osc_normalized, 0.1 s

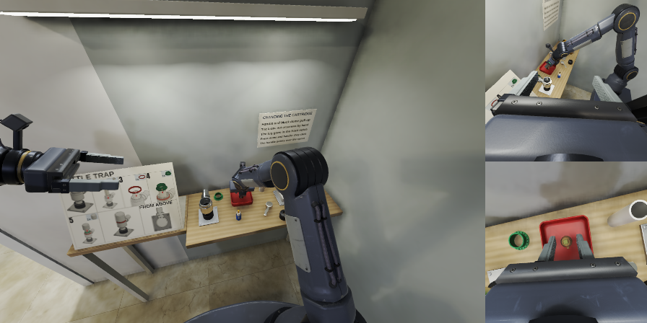R 610 -105 52, 47 -4 -88, -9 -100 0, 40. L 398 237 425, 24 -87 -43, -94 -32 12, 110. Base. Camera 58 -14 684, 77 -14 -62, -17 -98 0

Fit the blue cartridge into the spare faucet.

[-0.004, 0.002, 0.059, -0.001, 0.008, 0.008, 0.27, 0.000, 0.000, 0.000, 0.000, 0.000, 0.000, -1.00, 0.000, 0.000, 0.000]
